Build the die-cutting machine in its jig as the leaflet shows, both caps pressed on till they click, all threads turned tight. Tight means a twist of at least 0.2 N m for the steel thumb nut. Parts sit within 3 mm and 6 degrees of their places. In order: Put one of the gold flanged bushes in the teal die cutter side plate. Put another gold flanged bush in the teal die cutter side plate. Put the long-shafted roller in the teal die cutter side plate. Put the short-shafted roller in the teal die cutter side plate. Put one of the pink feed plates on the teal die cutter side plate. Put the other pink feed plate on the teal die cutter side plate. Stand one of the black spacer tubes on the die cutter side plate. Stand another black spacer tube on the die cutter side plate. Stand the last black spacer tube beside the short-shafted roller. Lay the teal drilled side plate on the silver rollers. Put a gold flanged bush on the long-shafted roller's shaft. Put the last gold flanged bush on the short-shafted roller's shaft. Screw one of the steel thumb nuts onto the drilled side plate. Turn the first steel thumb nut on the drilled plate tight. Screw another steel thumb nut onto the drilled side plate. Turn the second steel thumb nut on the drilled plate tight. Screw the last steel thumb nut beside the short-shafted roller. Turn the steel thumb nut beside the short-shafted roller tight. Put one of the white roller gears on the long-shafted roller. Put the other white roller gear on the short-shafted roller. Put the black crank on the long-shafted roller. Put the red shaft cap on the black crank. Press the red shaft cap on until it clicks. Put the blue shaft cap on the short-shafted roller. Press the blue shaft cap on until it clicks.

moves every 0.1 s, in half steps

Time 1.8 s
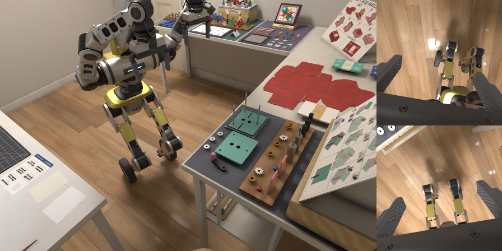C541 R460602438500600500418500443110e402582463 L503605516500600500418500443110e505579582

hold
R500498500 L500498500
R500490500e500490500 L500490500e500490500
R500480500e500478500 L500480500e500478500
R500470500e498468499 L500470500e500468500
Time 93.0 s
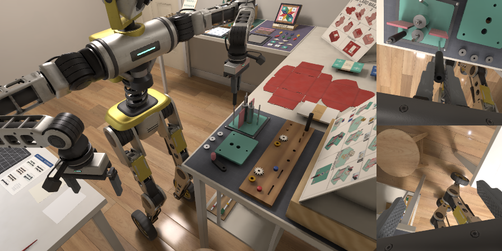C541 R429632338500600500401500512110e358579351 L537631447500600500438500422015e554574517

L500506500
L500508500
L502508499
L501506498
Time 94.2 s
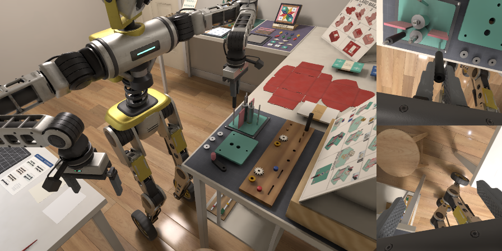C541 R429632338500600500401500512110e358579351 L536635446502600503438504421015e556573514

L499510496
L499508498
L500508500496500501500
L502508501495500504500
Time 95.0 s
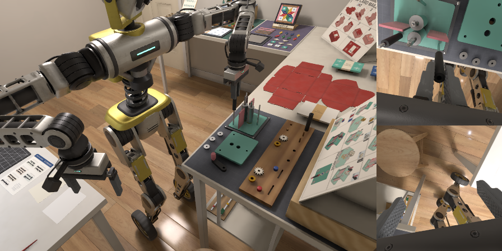C541 R429632338500600500401500512110e358579351 L537638447500600499438499422015e554575517

L500500500
hold
L500510500
L500528500
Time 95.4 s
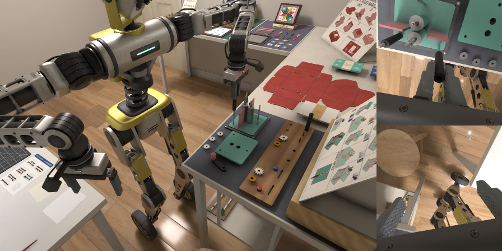C541 R429632338500600500401500512110e358579351 L537639447500600499438500421015e554575517

L500540500
L500544500
L500544500
L500546500
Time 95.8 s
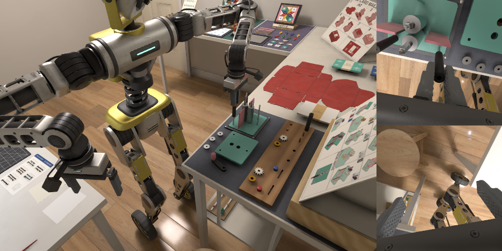C541 R429632338500600500401500512110e358579351 L537648447500600500438500421015e555577515

L500544500
L500542500
L500536500
L500526500
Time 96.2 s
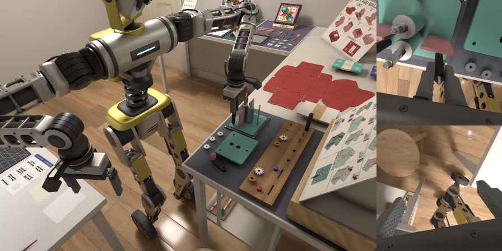C541 R429632338500600500401500512110e358579351 L537657447500600500438500421015e556580513

L500514500
L500506500
hold
hold
L500502500500500500517
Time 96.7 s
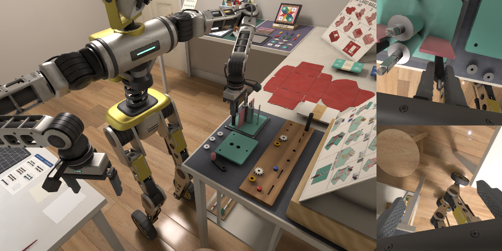C541 R429632338500600500401500512110e358579351 L537659447500600499438500421015e556581513

hold
hold
hold
L500498500
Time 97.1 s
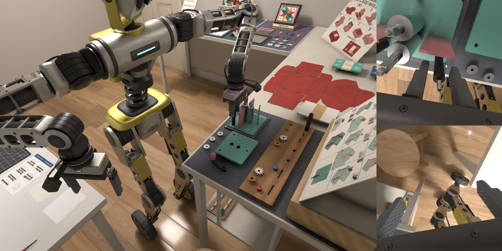C541 R429632338500600500401500512110e358579351 L537659447500600499438500421032e556581513

hold
L500494500
L500472500
L502442499
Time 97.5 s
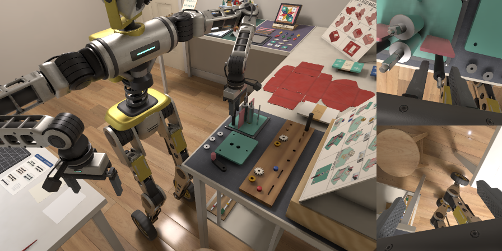C541 R429632338500600500401500512110e358579351 L537657447500600499438500421032e556580513

L504416499500496500500
L510408497501486502500
Re502500499 L533432493501458502500e496476507
L555464489500432500500
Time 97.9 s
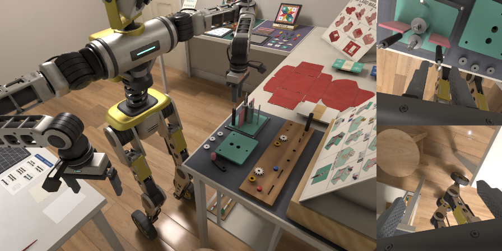C541 R429632338500600500401500512110e358579351 L540640446500600499450499413032e554575517

L567486486502420499500
L569498485500416500500
L568502483500416500500
L566502484500418500500
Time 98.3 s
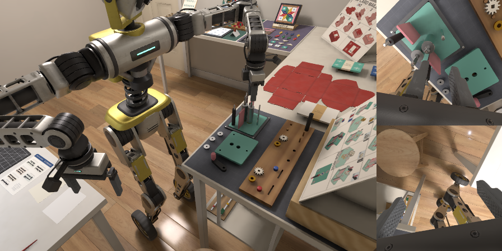C541 R429632338500600500401500512110e358579351 L554638443500600500510500400032e555575515

L566502484500418500500
L567502486500416500500e508494477
L569502485499416498500e509494479
L569502485499418498500e508494477
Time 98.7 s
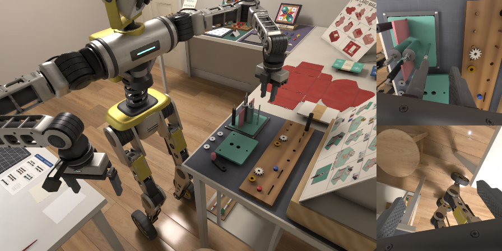C541 R429632338500600500401500512110e358579351 L567638440500600500560500420032e557574510

L567502486500418500500
L566500484500418500500
L566502484499418498500
L567502486499416498500
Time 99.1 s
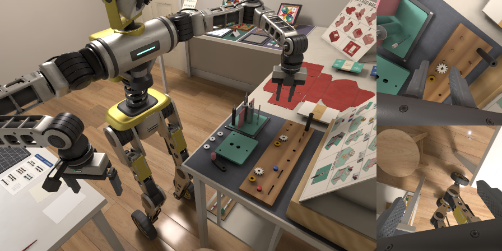C541 R429632338500600500401500512110e358579351 L584639436500600500597500477032e559574504

L567502486500416500500
L566502484500418500500
L566502484499418498500
L567504486499418498500e507500450
